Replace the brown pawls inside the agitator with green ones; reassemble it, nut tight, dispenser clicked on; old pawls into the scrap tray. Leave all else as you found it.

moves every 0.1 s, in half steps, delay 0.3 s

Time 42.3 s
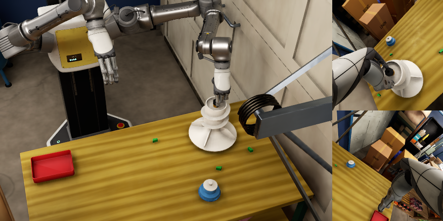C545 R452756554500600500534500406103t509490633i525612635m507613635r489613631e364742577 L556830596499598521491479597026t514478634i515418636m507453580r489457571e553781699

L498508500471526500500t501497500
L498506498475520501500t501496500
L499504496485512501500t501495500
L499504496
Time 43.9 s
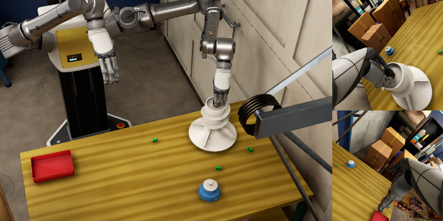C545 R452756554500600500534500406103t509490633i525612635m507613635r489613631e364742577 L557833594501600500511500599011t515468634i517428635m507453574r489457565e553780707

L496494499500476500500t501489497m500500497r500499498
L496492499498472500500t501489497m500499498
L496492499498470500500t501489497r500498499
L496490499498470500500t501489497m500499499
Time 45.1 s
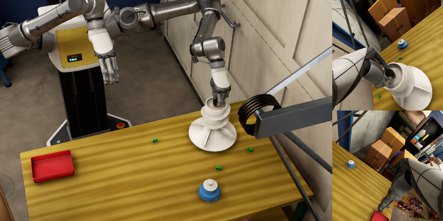C545 R452756554500600500534500406103t509490633i525612635m507613635r489613631e364742577 L556832594500600500470500595012t515468634i518428635m507451568r489453560e553780708

Lt501489497
Lt502487497i500508498
Lt502488497
L498498502
Lt502488497
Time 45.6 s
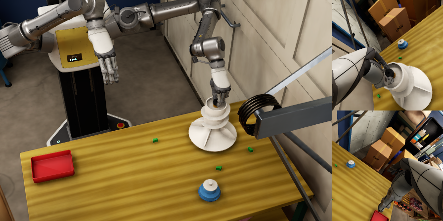C545 R452755554500600500534500406103t509490633i525612635m507613635r489613631e364742577 L556833595501600500470500595012t516468634i517428635m507451568r489453560e553780708

hold
hold
hold
L498492500t501494499i501504499
L496488497500498500500t500501500i500501500
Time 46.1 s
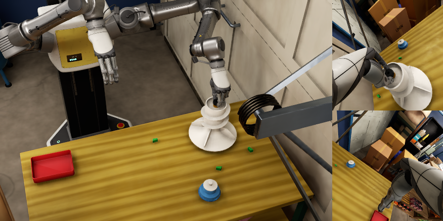C545 R452756554500600500534500406103t509490633i525612635m507613635r489613631e364742577 L556833595501600500470500595012t516468634i517428635m507451568r489453560e553780709

L496488497i500499500
L498490500500500500500
Lt500499499i500498500
Li500498500
Lt500504499i500495500m500500501
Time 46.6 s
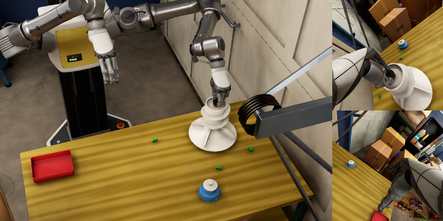C545 R452756554500600500534500406103t509490633i525612635m507613635r489613631e364742577 L556831594500600500469500595015t515471635i517427635m507451568r489453560e553780708

L498498502504500501500t499507500i500495501m500501506r500502505
L496496501515500505500t499507500m500502508r500503507
L495492503527500509500t499504500i499499500m500502508r500503507
L493492503529500510500t500501500m499500506r500501506
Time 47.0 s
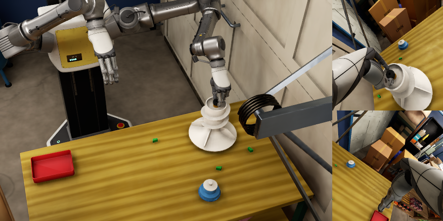C545 R452756554500600500534500406103t509490633i525612635m507613635r489613631e364742577 L556831594500600501469499595021t515474634i517423635m507452570r489454561e553780708

L495492505523502507500m499499504
L504494513512504502500m500500502
L514494523504506501500m500500502r500500501
L516496532500506500500i500502500
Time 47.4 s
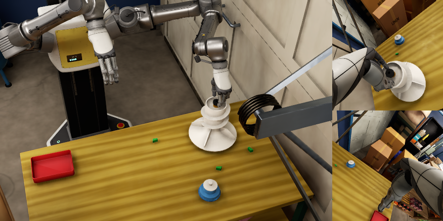C545 R452756554500600500534500406103t509490633i525612635m507613635r489613631e364742577 L556831595494598517470483594024t514478634i516421635m507453578r489457570e554781701

L510496534500506500500
L500498533500506498500i501506500
L488498530500506498500i501507500
L477498524500508500500i501507500
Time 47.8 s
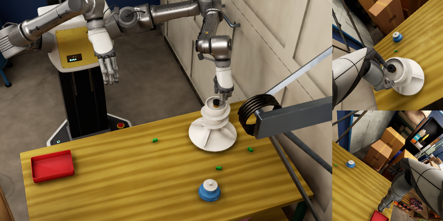C545 R452756554500600500534500406103t509490633i525612635m507613635r489613631e364742577 L559830600495598520474479594027t514478634i515417636m507453580r489457571e553780703

L472496517500508500500i501506499
L468498508500508500500
L470498498500506500500i501501500
L474500489502508500500
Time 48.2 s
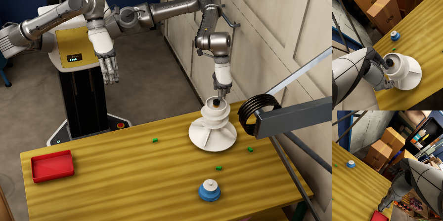C545 R452755554500600500534500406103t509490633i525612635m507613635r489613631e364742577 L557830605496598520478479595023t514478634i516423635m507453580r489457571e552778708

L480498480502508500500i500497500
L487498475500506500500
L495496473500506502500i499495501
L505496474500506500500i499494501
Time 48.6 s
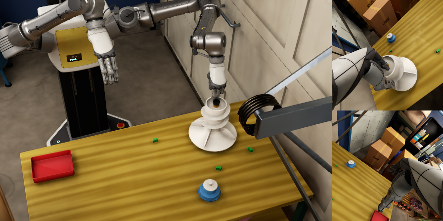C545 R452756554500600500534500406103t509490633i525612635m507613635r489613631e364742577 L551830604497598521483479596022t514478634i517426635m507453580r489457571e552778707

L515498476500508500500i498493501
L523500484498506500500
L528500491498506500500
L518498500
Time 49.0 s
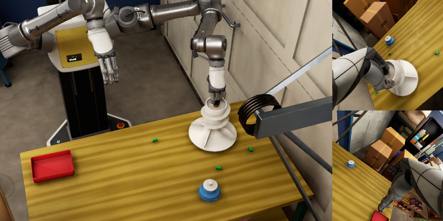C545 R452756554500600500534500406103t509490633i525612635m507613635r489613631e364742577 L551830598498598521488479597023t514478634i517423635m507453580r489457571e553781701

L506498503
Li500502500
Li500503500
L498498500498498500500t500498500i500501500
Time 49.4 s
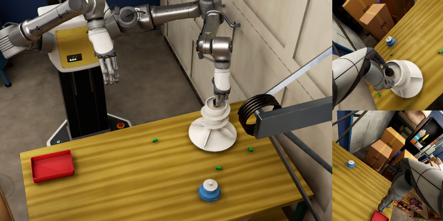C545 R452756554500600500534500406103t509490633i525612635m507613635r489613631e364742577 L556830596498598520491479597026t514478634i516418636m507453580r489457571e554782699

L500504498488492498500t501496500
L501510496474486495500
L498510498471484494500t501497500
L496508497474488495500t500497500
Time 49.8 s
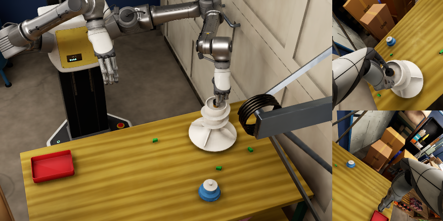C545 R452756554500600500534500406103t509490633i525612635m507613635r489613631e364742577 L556830596498598518489482598024t514476634i516418636m507453580r489457571e554782700

L496504497484494497500
Lt500497500
Lt500497500
hold
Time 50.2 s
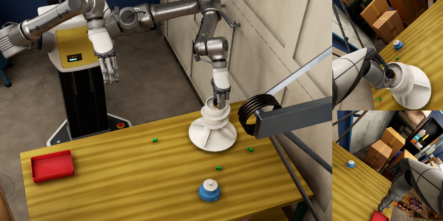C545 R452755554500600500534500406103t509490633i525612635m507613635r489613631e364742577 L556833594501600501480499598020t515472634i516418636m507453580r489457571e553781708

Lt500501500i501503500
Lt500496499i501508499m500500498r500500499
Lt500491498i501512498m500500496r500500497
Lt501489498i501512498r500500497
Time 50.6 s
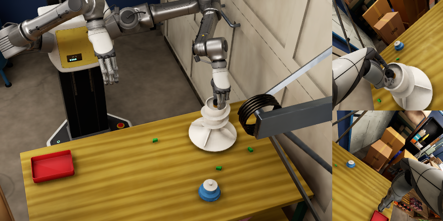C545 R452756554500600500534500406103t509490633i525612635m507613635r489613631e364742577 L556833594501600500480500598018t515471634i516419636m507453580r489457571e553781708

Lt501490497i501508498m500500497r500500497
Lt501490498i501507499m500500497r500500497
L496496499500498500500t501490498m500500497r500500497
L496496501500488500500t500490498m500500497r500500497
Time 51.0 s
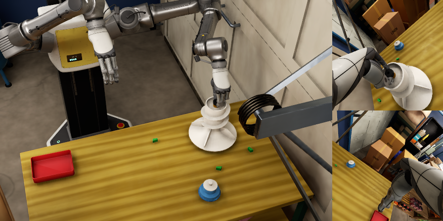C545 R452756554500600500534500406103t509490633i525612635m507613635r489613631e364742577 L557833594501600500480500598011t516468634i517428634m507453576r489457568e553781708

L496494501500478500500t501489497m500500497r500499497
L498494502498472500500t501489497m500500497r500499497
L498494500498472500500t501490497m500500497
L498494500500470500500t501490497m500499497r500499498
